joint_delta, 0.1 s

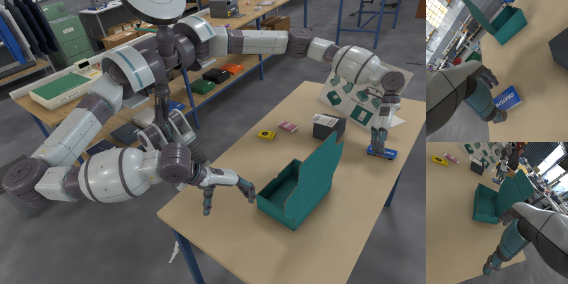R joints 73 72 -51 120 86 -58 -21, 610 -283 993, 8 -5 -100, 50 87 0, 119, tips 21 -14 152, 30 130 153, 6 130 155. L joints 99 48 -91 54 130 -62 -98, 857 411 856, 20 0 -98, -8 100 -2, 76, tips 21 -10 153, 30 -106 155, 6 -106 154. Torso joints 476. Base. Camera 1049 -662 1673, -61 52 -60, 73 67 -17

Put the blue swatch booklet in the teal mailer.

R500500500500500500500500t500500500i500500500m500500500 L494495503492500500495499t500500500i500501500m500500500
